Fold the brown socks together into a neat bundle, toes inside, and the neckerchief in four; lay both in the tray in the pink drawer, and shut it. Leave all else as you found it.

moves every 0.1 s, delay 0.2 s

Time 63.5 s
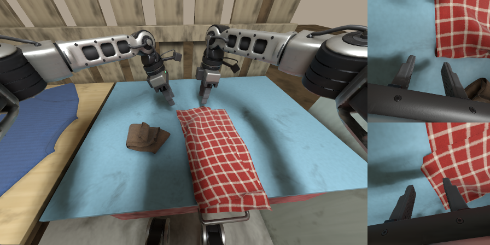C546 R519579360488599496508497400049e565521302 L488578356535594499508496400046e419525305 E503546

hold
hold
R502509493501494500500
R503518486502488500500
R504521485502487500500
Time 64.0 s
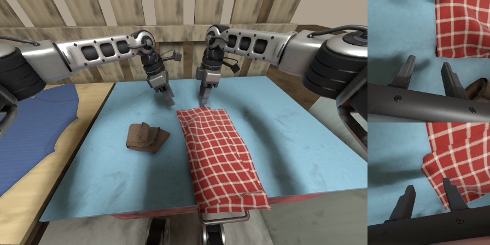C546 R519579360488599496509497400049e566521302 L488578356535594500508497400046e419525305 E503546

R503519487501489501500
R502516492501493501500
R501513497
R500508500
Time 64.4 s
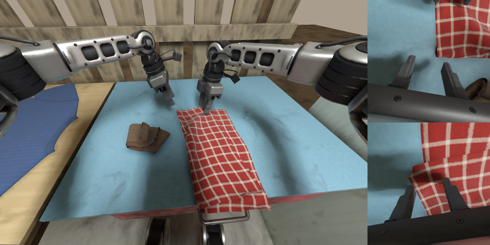C546 R521588354488599497526500404049e573524301 L488578356535594500508497400046e419525305 E503546

R501503501 L501500500
R506503499500502499497 L507501498
R512503498500504500496 L512501497
R516502498500504500500 L515501496
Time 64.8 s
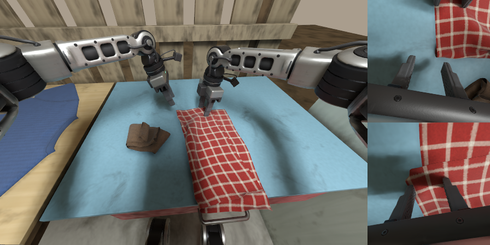C546 R521590353488599497527500404049e574526301 L488578356535594500508497400046e419525305 E503546

R516503499500504500503 L515501496
R515503498500504500500 L515502495
R516503497500504499500 L515502496
R516503498500504499500 L515501496
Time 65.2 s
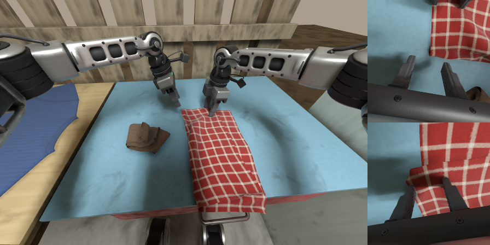C546 R527590352488599498521500402048e579525299 L495579354535594500508497400046e422525306 E503546

R515503498500504500500 L515501496
R515503498500503500500 L515501496
R515503498500503500500 L514501496
R510503498 L508501498
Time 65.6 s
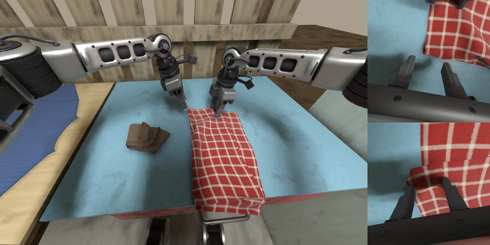C546 R533590351488599498516500401048e584525297 L501579352535594500508497400046e426525307 E503546

L503501499
R501503500
hold
R501501500
R501492500
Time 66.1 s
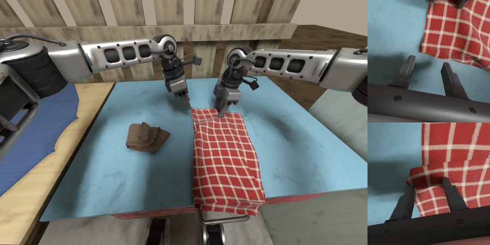C546 R536590351488599499514500401048e587525296 L504580351535594500508497400046e428526308 E503546

R501482501501497499500
R503482502503487497500
R505490503505478495500e498491500
R506496504505473494500e497491500
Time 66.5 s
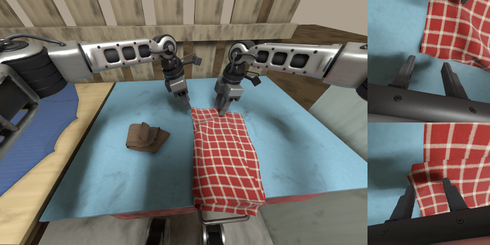C546 R537585351489599499518501402048e587523295 L504580351535594500508497400046e428526308 E503546

R506497504506471494500e500494499
R506498504506471494500
R506498504506471495500
R506498505506471494500
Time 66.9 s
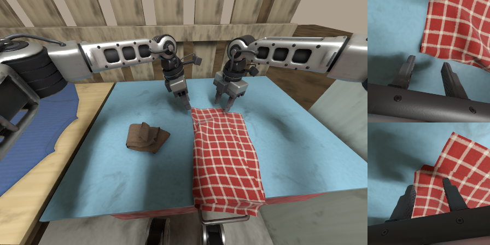C546 R539583352497600505556506418048e587519295 L504580351535594500508497400046e428526308 E503546

R506497505507471494500
R505497504507471494500
R505498504506471494500
R505498505506471494500
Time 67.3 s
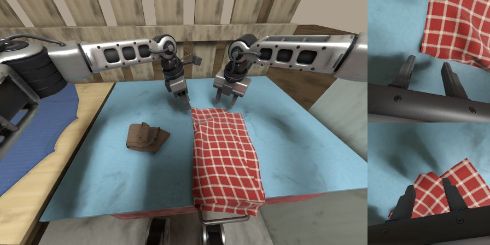C546 R542582354502599514587506450048e588519294 L504580351535594500508497400046e428526308 E503546

R504498505506473495500
R503498502504484497500
R501499501501494499500
hold
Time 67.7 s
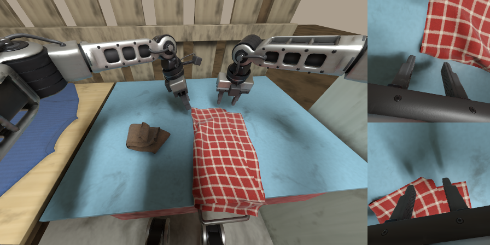C546 R544581356502597524599501489048e592518292 L504580351535594500508497400046e428526308 E503546

hold
R495512500500501500500
R490522500
R492523500
